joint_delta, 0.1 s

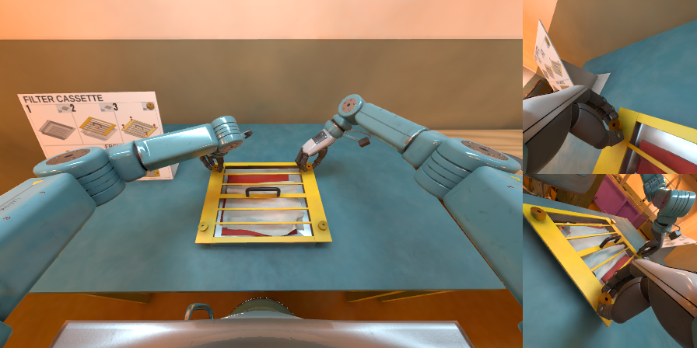R joints 80 25 -79 47 114 -80 -89, 562 -170 59, 0 0 -100, -25 97 0, 20, tips 15 28 124, 24 62 125, 7 63 125. L joints 77 20 -83 83 39 -106 116, 558 167 59, 0 0 -100, -53 -85 0, 20, tips 15 -26 125, 24 -63 126, 7 -60 126. Torso joints 329. Base. Head 0 50. Camera 138 0 520, 64 0 -77, 0 -100 0

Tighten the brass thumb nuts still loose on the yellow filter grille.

R500500500500500500500482t502519495i499492497m499493496 L500500500501500500500482t501485496i498510498m500504497 B500500500 E499500
